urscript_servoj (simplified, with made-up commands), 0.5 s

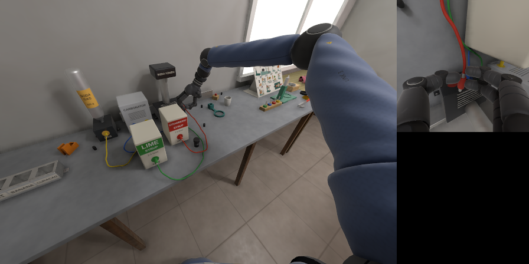R joints 109 21 -116 75 -48 40 44, 933 26 110, -6 50 -86, -38 79 49, 7, tips 0 -16 158, 15 14 159, -15 14 161. Torso joints 561. Base. Head -5 40. Camera 143 -11 566, 76 -6 -65, -8 -100 0
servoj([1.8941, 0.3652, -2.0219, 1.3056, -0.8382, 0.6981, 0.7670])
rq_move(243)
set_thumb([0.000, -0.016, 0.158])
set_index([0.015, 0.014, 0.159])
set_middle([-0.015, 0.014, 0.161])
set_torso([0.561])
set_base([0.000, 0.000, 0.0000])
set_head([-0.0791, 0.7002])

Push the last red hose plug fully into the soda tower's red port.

servoj([1.8234, 0.2832, -2.0946, 1.1584, -0.7981, 0.8031, 0.5839])
rq_move(254)
set_thumb([0.000, -0.010, 0.155])
set_index([0.015, 0.009, 0.157])
set_middle([-0.015, 0.007, 0.157])
set_base([0.000, 0.000, 0.0002])
